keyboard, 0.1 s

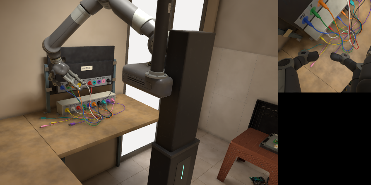R -434 438 1270, 9 93 34, 98 -3 -17, 29, tips 0 -27 158, 30 122 159, 0 25 160, -30 123 159. Base. Camera 675, 3 33 94, 100 -8 0

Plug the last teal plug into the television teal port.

> a8 f4 s5 k1 e3
